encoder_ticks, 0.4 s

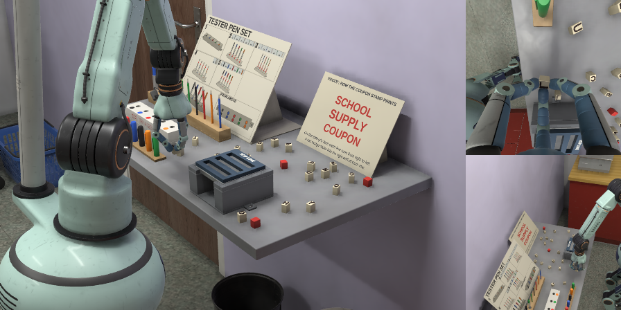R joints -41 22 119 -9 33 79, 313 280 78, 2 1 -100, 86 -50 2, 9, tips 0 -15 146, 13 10 146, -5 3 142. Torso joints 291. Base. Camera -531 -1244 868, 50 75 -43, 82 -57 -4
1581,2296,3400,1942,2425,2944,9,0,-15,146,13,10,146,-5,3,142,291,0,0,2048

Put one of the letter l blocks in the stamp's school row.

1724,2189,3450,1965,2431,2776,0,0,-5,141,3,-4,139,-1,1,139,290,0,0,2048
